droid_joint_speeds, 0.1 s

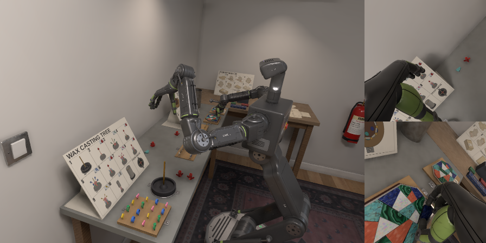R joints 88 68 -106 90 50 -68 92, 518 -494 26, 1 0 -100, 56 -83 0, 18, tips 17 23 107, 17 68 109, 6 45 64, -10 42 58, -22 41 52. L joints 83 67 -30 104 78 -110 26, 427 389 360, 1 0 -100, -100 -1 -1, 96, tips 15 12 123, 21 -106 124, 4 -106 125, -13 -107 122, -28 -104 102. Torso joints 418. Base. Camera -173 1189 736, 48 -78 -40, -83 -55 7

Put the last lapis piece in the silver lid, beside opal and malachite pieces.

[0.00, -0.01, 0.01, 0.05, -0.01, -0.04, 0.04, 0.97, 0.000, 0.000, 0.000, 0.000, 0.000, 0.000, 0.000, 0.000, 0.000, 0.000, 0.000, 0.000, 0.000, 0.000, 0.000, 0.00, 0.00, 0.00, 0.00, 0.00, 0.00, 0.00, 0.00, 0.000, 0.000, 0.000, 0.000, 0.000, 0.000, 0.000, 0.000, 0.000, 0.000, 0.000, 0.000, 0.000, 0.000, 0.000, 0.000, 0.000, 0.000, 0.00]
